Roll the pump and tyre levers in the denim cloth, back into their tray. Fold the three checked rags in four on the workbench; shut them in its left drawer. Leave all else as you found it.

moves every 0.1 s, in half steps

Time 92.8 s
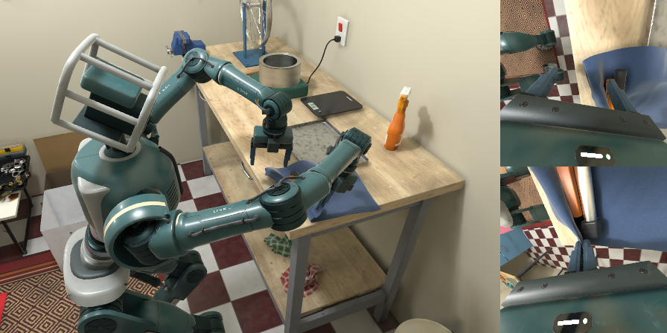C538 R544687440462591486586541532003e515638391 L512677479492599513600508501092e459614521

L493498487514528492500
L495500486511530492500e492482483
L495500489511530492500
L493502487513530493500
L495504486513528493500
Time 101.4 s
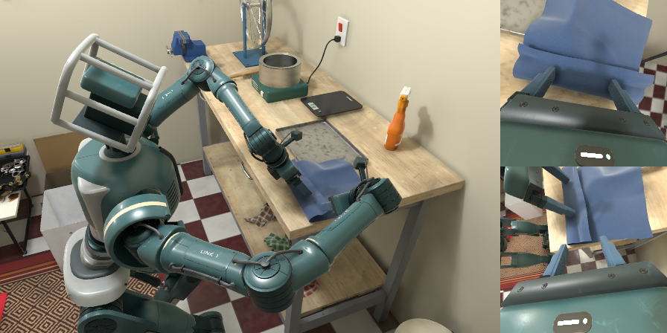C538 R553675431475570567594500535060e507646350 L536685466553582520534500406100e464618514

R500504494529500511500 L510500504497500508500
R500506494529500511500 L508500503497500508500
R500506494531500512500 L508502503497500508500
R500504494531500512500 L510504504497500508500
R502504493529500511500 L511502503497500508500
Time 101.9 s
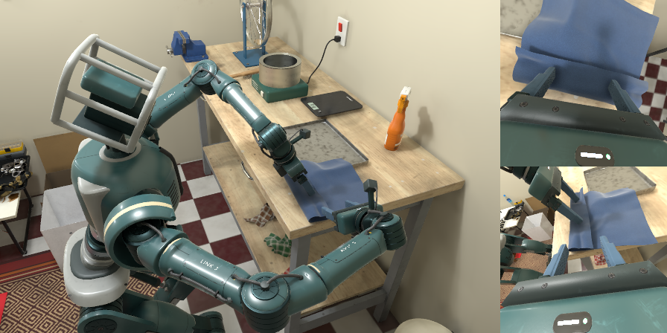C538 R553676429469545584594500534060e505655345 L538686467546587517535500406100e466621514

R502504493529500511500 L511502503497500508500
R500504492531500512500 L508502503496500510500
R500504492531500512500 L510502504497500508500
R500504492529500511500 L510502504497500508500
R502504493528500509500 L508502503496500507500
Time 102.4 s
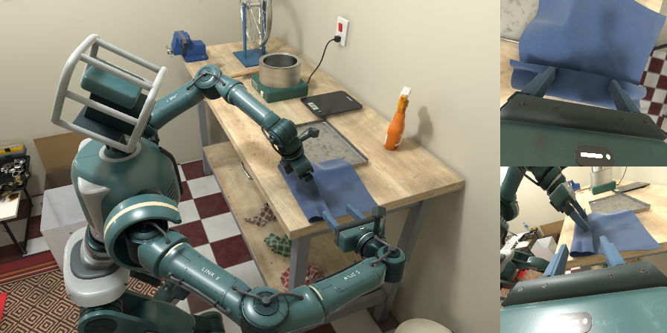C538 R553677427466518592594500534060e504664344 L541686468539591515534500406100e468625514

R502502493524500508500 L507500502497500506500
R500502494517500506500 L506500503498500504500
R500502497510500504500 L503502500500500503500
R500500500506498503500
R500500500
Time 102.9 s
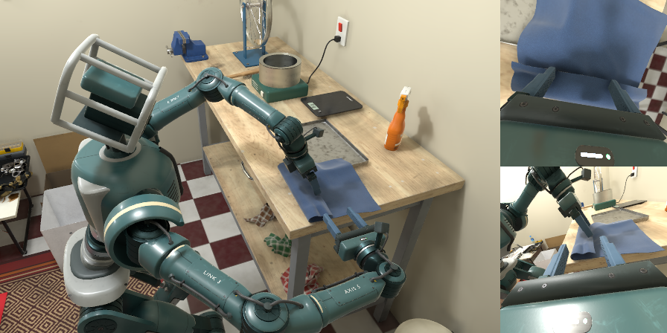C538 R553677426465500594594500535060e504668344 L543686469535593513534500406100e469626513

hold
hold
R494514503500502500508
R490530507
R486546511
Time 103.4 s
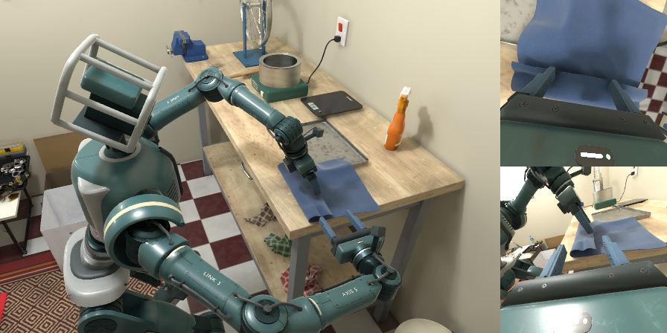C538 R552682427466500594594500534068e504669344 L542686469535593513534500406100e469626513

R484554515
R486548514
R489536508
R493518504499500499500
hold
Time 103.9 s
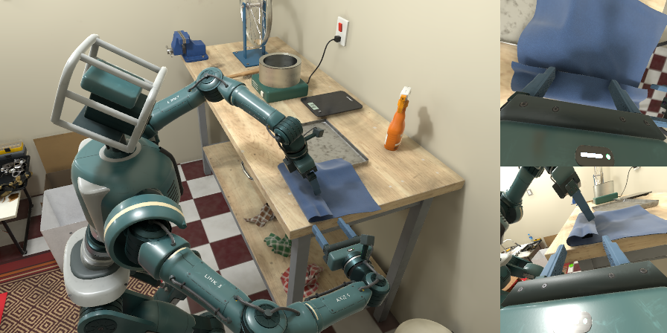C538 R549691429466500594594500534068e503673344 L543686469535593513534500406100e469626513

hold
hold
R500500503500500500510 L501500501499500501490
R497500506 L500498503499500501490
R494500511 L498496504500500503490
R494502514 L497496503498500504469
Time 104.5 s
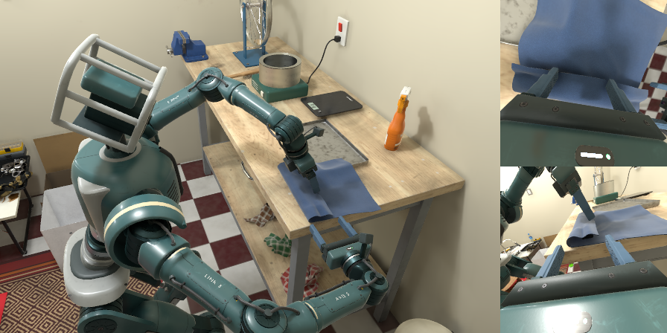C538 R548691431466500594594500534078e503673344 L542686469534593513534500406090e469627514

R493502518 L498498504498500504500
R491500520501498501500 L498498507498500504500
R491500520 L497498506498500504500
R492500521 L497500506
R492500521 L497500506499500501500
